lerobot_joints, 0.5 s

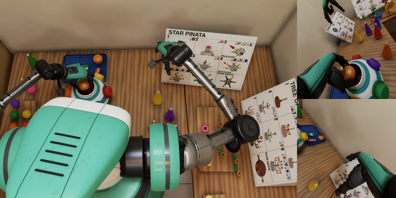R joints 36 64 -29 122 61 -74 23, 462 -233 303, 0 -1 -100, 94 34 0, 96, tips 15 -12 123, 23 106 124, 6 106 125, -10 40 66, -21 39 60. L joints 41 58 -49 119 75 -61 -16, 404 120 218, 0 0 -100, -43 90 0, 43, tips 15 -16 125, 24 -73 126, 6 -74 125, -10 -42 56, -22 -42 51. Torso joints 346. Base. Camera -131 -160 1312, 38 0 -92, -2 -100 0
{"right_j1.pos": 35.8, "right_j2.pos": 64.0, "right_j3.pos": -28.8, "right_j4.pos": 122.1, "right_j5.pos": 60.5, "right_j6.pos": -73.6, "right_j7.pos": 23.4, "right_grip.pos": 100, "right_thumb_x.pos": 15.1, "right_thumb_y.pos": -12.3, "right_thumb_z.pos": 123.0, "right_index_x.pos": 23.2, "right_index_y.pos": 105.5, "right_index_z.pos": 124.3, "right_middle_x.pos": 6.1, "right_middle_y.pos": 106.3, "right_middle_z.pos": 125.3, "right_ring_x.pos": -10.1, "right_ring_y.pos": 40.0, "right_ring_z.pos": 66.3, "right_little_x.pos": -21.5, "right_little_y.pos": 38.9, "right_little_z.pos": 59.8, "left_j1.pos": 40.9, "left_j2.pos": 57.9, "left_j3.pos": -49.5, "left_j4.pos": 119.4, "left_j5.pos": 75.4, "left_j6.pos": -61.1, "left_j7.pos": -16.0, "left_grip.pos": 44, "left_thumb_x.pos": 15.2, "left_thumb_y.pos": -15.8, "left_thumb_z.pos": 124.5, "left_index_x.pos": 23.7, "left_index_y.pos": -73.3, "left_index_z.pos": 125.7, "left_middle_x.pos": 6.4, "left_middle_y.pos": -73.6, "left_middle_z.pos": 125.2, "left_ring_x.pos": -10.4, "left_ring_y.pos": -41.9, "left_ring_z.pos": 55.9, "left_little_x.pos": -22.0, "left_little_y.pos": -42.0, "left_little_z.pos": 51.1, "t1.pos": 346.0, "forward.pos": 0.0, "left.pos": 0.0, "turn_left.pos": 0.0}

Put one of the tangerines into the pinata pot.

{"right_j1.pos": 35.8, "right_j2.pos": 64.0, "right_j3.pos": -28.8, "right_j4.pos": 122.1, "right_j5.pos": 60.5, "right_j6.pos": -73.6, "right_j7.pos": 23.4, "right_grip.pos": 100, "right_thumb_x.pos": 14.9, "right_thumb_y.pos": -12.0, "right_thumb_z.pos": 123.1, "right_index_x.pos": 23.1, "right_index_y.pos": 105.7, "right_index_z.pos": 124.2, "right_middle_x.pos": 6.2, "right_middle_y.pos": 106.3, "right_middle_z.pos": 125.3, "right_ring_x.pos": -10.1, "right_ring_y.pos": 40.7, "right_ring_z.pos": 65.9, "right_little_x.pos": -20.9, "right_little_y.pos": 38.9, "right_little_z.pos": 60.0, "left_j1.pos": 40.0, "left_j2.pos": 56.8, "left_j3.pos": -50.5, "left_j4.pos": 118.3, "left_j5.pos": 73.7, "left_j6.pos": -59.9, "left_j7.pos": -16.2, "left_grip.pos": 29, "left_thumb_x.pos": 15.6, "left_thumb_y.pos": -27.6, "left_thumb_z.pos": 123.0, "left_index_x.pos": 23.3, "left_index_y.pos": -67.1, "left_index_z.pos": 124.6, "left_middle_x.pos": 6.3, "left_middle_y.pos": -66.3, "left_middle_z.pos": 123.2, "left_ring_x.pos": -10.6, "left_ring_y.pos": -42.1, "left_ring_z.pos": 55.8, "left_little_x.pos": -21.6, "left_little_y.pos": -42.0, "left_little_z.pos": 50.9, "t1.pos": 346.0, "forward.pos": 0.0, "left.pos": 0.0, "turn_left.pos": 0.0}
